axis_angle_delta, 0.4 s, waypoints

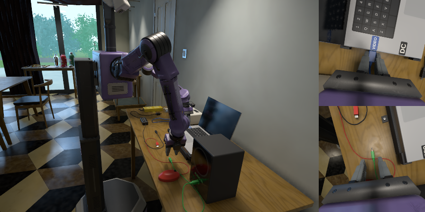R 247 -437 70, 8 38 -92, 98 -20 0, 36. L 529 -147 56, -5 -39 -92, -99 13 0, 20. Base. Camera -166 -1139 585, 41 86 -31, 91 -42 3

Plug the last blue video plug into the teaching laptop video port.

right position: 0.6 1.7 -4.4; rotation: 0.42 -0.16 -0.89 1.2
left position: -0.1 0.2 0.0; rotation: 0.47 0.27 -0.84 0.2; gripper: 0.0
base: 0.0 0.0 0.1
